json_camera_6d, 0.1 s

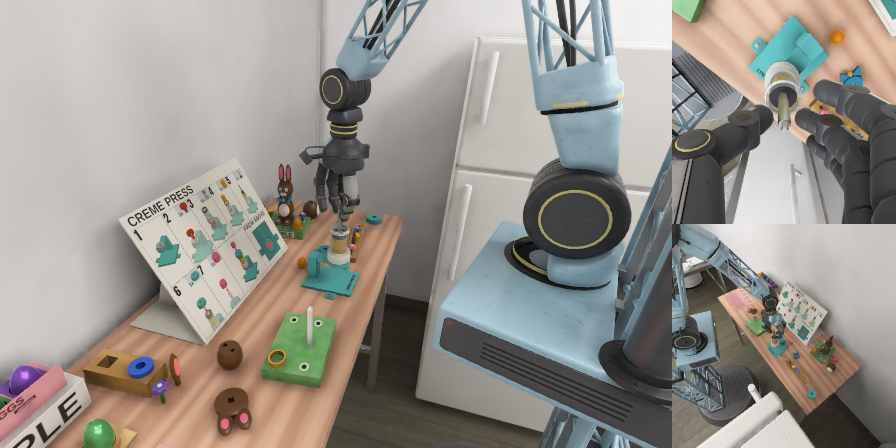R 11 -39 936, -3 88 47, -40 -44 80, 20, tips 0 -23 176, 30 35 178, 0 21 179, -30 36 179. Base. Camera 603, 3 -89 -45
{"arm": {"position": [0.011, -0.039, 0.936], "rotation": [-0.916, 0.163, -0.366, -0.400, -0.445, 0.802], "gripper": 0.020, "thumb": [0.000, -0.023, 0.176], "index": [0.030, 0.035, 0.178], "middle": [0.000, 0.021, 0.179], "ring": [-0.030, 0.036, 0.179]}, "base": [0.000, 0.000, 0.000]}

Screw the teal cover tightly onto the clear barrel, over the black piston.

{"arm": {"position": [0.014, -0.072, 0.925], "rotation": [-0.898, 0.181, -0.401, -0.439, -0.437, 0.785], "gripper": 0.049, "thumb": [0.000, -0.039, 0.175], "index": [0.030, 0.047, 0.178], "middle": [0.000, 0.037, 0.178], "ring": [-0.030, 0.047, 0.178]}, "base": [0.000, 0.000, 0.000]}
